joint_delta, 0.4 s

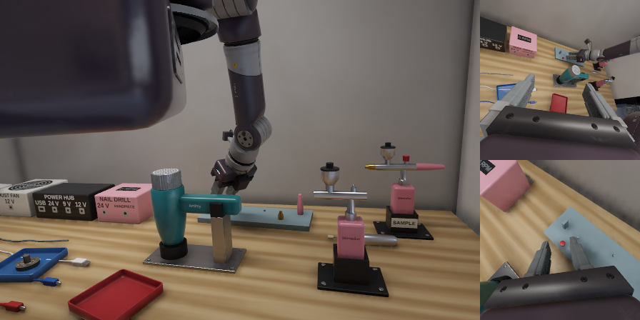R joints 25 49 64 49 105 32 28, 521 -277 941, 56 30 -77, 46 -89 -1, 38. L joints 18 -11 51 133 -75 -53 -147, 328 94 1212, 49 -65 -58, -56 -75 35, 94. Torso joints 930. Base. Camera -228 -229 1177, 97 -13 -19, -14 -99 -6

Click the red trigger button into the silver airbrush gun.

R494552490457516498489500 L500501500499500500500500 B500500500
